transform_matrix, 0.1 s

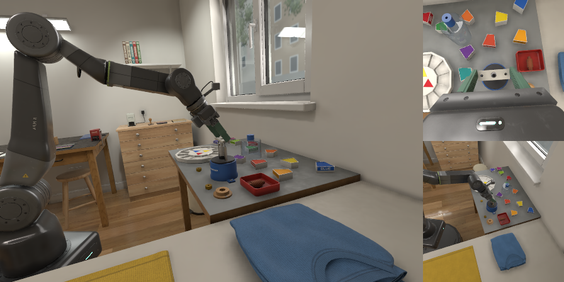R 608 238 148, 51 24 -83, 44 -90 0, 73. Camera 652 -452 280, -11 97 -21, 99 10 -8
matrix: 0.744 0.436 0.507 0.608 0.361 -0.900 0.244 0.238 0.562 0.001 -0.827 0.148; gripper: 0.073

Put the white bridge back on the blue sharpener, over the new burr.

matrix: 0.744 0.436 0.506 0.608 0.361 -0.900 0.244 0.239 0.562 0.002 -0.827 0.143; gripper: 0.063
